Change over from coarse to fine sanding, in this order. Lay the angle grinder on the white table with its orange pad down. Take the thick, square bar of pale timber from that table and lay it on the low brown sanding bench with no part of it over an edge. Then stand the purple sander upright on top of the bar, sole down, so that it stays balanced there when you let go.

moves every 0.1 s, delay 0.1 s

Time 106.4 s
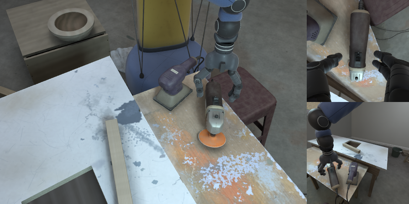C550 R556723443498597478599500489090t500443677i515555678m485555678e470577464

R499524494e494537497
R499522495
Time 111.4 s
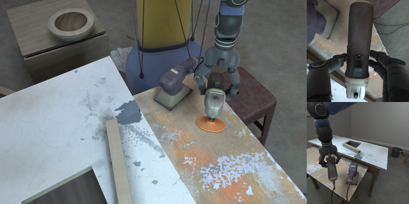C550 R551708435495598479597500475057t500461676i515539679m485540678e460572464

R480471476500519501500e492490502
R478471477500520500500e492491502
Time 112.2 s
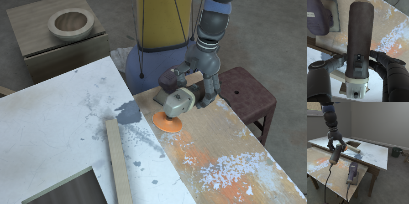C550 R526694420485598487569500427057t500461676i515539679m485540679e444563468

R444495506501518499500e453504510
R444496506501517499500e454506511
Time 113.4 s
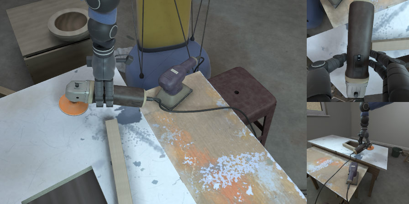C550 R455700425491600500505501400057t500461676i515539679m485540679e385573491

R466517500e484516510
R471514500e488511508
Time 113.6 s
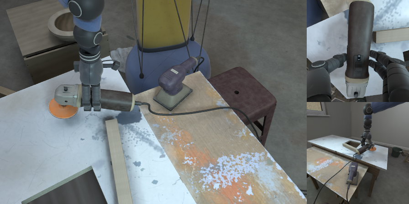C550 R447706425491600500504500400057t500461676i515539679m485540679e381577494

R477509500e493507505
R482506501e496505503
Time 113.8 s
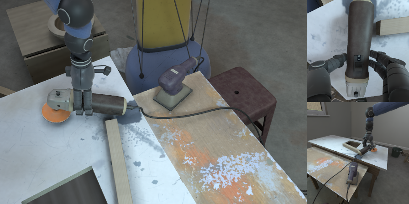C550 R441710425491600500504500400057t500460676i515539678m485540679e379578496

R488503501e498507501
R491504502500501502500e499506500
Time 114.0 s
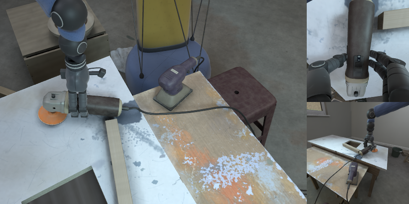C550 R438711424492600499505500400057t500460676i515539678m485540679e378579497

R494504502e503504497
Re502503498
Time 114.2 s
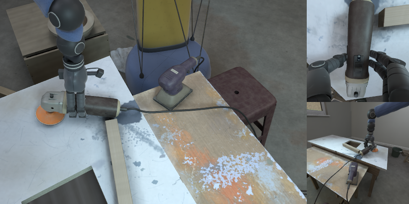C550 R437711424491600499505500400057t500460676i515539678m485540679e377579497

hold
hold
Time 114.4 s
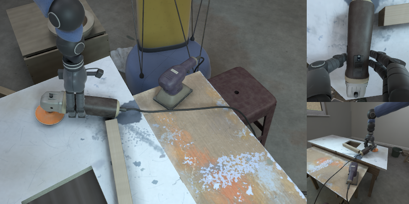C550 R437711424491600499504500400057t500460676i515539678m485539679e377579497

hold
R497503502
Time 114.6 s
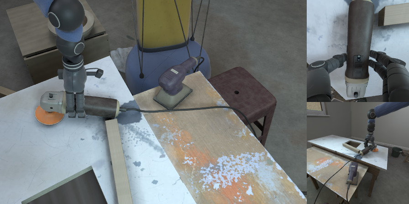C550 R437711424491600499504500400057t500460676i515539678m485539679e377579497

hold
R497503503
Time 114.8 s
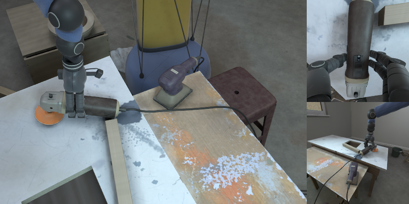C550 R437711424491600499504500400057t500460676i515539678m485539679e377579497

hold
hold
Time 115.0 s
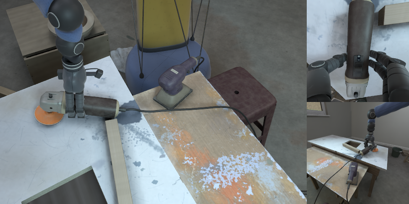C550 R437711424491600499505499400057t500460676i515539678m485539679e377579497

hold
Rt500530491i500476494m500476494
R498506503t500514497i500489498m500489498
Rt500499500i500500501m500501500
R498505503t500498500i500502500m500502500
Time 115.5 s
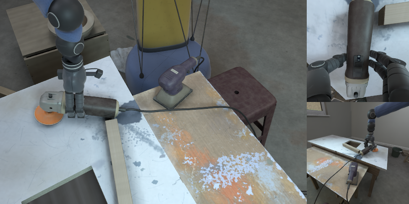C550 R437711424491600499504499400058t500459676i515540678m485540679e377579497

R498504503t500497500i500503500m500503500
Rt500497500i500504500m500503500
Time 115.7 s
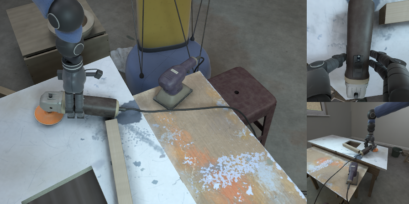C550 R436713424490600499504500400062t500457676i515541678m485542679e377580497

R501497502500500500500t500491500i500509500m500509500
R502494502
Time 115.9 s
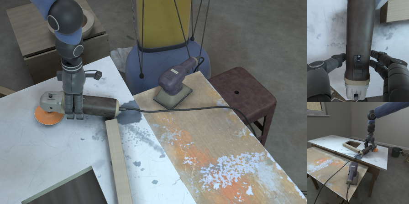C550 R436713425490600500504500400067t500455676i515544678m485544679e377580497

R502490502
R502484501e501493500
